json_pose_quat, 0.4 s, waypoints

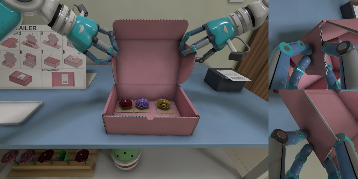R 543 -162 194, 33 72 -60, 31 52 79, 20, tips 0 -21 123, 9 0 119, 0 13 120, -11 0 119. L 526 68 196, 45 -64 -62, 40 -48 78, 20, tips 0 18 123, 12 0 119, 0 -16 120, -12 0 120. Base. Head 0 32. Camera 166 0 288, 85 0 -53, 0 -100 0
{"right": {"position": [0.543, -0.162, 0.194], "rotation": [0.079, 0.221, 0.868, 0.437], "gripper": 0.020, "thumb": [0.000, -0.021, 0.123], "index": [0.009, 0.000, 0.119], "middle": [0.000, 0.013, 0.120], "ring": [-0.011, 0.000, 0.119]}, "left": {"position": [0.526, 0.068, 0.196], "rotation": [0.416, 0.851, 0.295, 0.122], "gripper": 0.020, "thumb": [0.000, 0.018, 0.123], "index": [0.012, 0.000, 0.119], "middle": [0.000, -0.016, 0.120], "ring": [-0.012, 0.000, 0.120]}, "base": [0.000, 0.000, 0.000], "head": [-0.001, 0.557]}

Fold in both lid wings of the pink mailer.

{"right": {"position": [0.542, -0.155, 0.191], "rotation": [0.074, 0.215, 0.864, 0.450], "gripper": 0.006, "thumb": [0.000, -0.001, 0.114], "index": [-0.005, 0.000, 0.110], "middle": [0.000, -0.005, 0.110], "ring": [0.005, 0.000, 0.109]}, "left": {"position": [0.525, 0.061, 0.194], "rotation": [0.433, 0.847, 0.285, 0.113], "gripper": 0.005, "thumb": [0.000, 0.007, 0.118], "index": [0.002, 0.000, 0.114], "middle": [0.000, -0.003, 0.115], "ring": [-0.001, 0.000, 0.114]}, "base": [0.000, 0.000, 0.001]}
